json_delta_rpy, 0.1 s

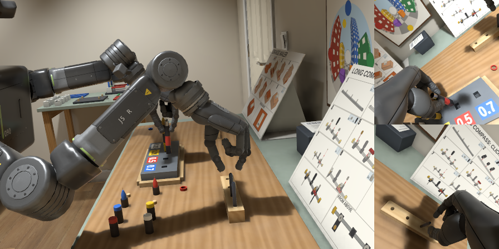R 642 -288 106, 0 0 -100, 100 0 0, 10, tips 15 30 124, 15 64 125, 6 44 75, -10 40 66, -21 39 60. L 505 -22 126, 0 0 -100, -100 0 0, 1, tips 15 -35 124, 16 -60 126, 6 -44 66, -10 -41 59, -21 -40 54. Base. Camera 581 -996 371, -2 97 -24, 100 0 -10

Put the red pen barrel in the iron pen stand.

{"left": {"position": {"x": 0.4, "y": -0.7, "z": -0.9}, "grip": 0.01, "thumb": {"thumb_x": 0.0, "thumb_y": 1.0, "thumb_z": 0.0}, "index": {"index_x": 0.0, "index_y": -1.0, "index_z": 0.0}}}
